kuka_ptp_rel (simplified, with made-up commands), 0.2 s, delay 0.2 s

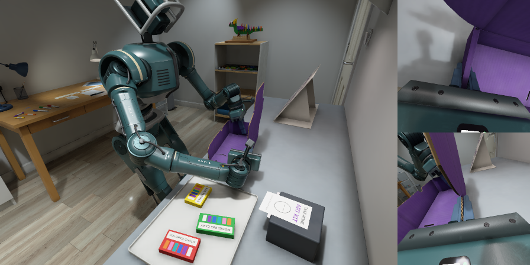R joints 47 35 -62 61 -31 67 -104, 522 -94 837, 0 99 -12, 100 0 -1, 3. L joints 28 18 -39 113 20 -107 45, 454 109 810, 35 0 -94, 1 -100 0, 10. Torso joints 346. Base. Camera 640 -808 1278, -38 80 -46, 91 41 -3

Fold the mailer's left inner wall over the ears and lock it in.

R: PTP_REL {A1 0.05, A2 -0.09, A3 -0.02, A4 -0.18, A5 0.00, A6 0.08, A7 0.00}
R: GRIP(0.0)
L: PTP_REL {A1 -1.60, A2 0.67, A3 -0.63, A4 -0.07, A5 -1.65, A6 2.89, A7 0.55}
L: GRIP(8.7)
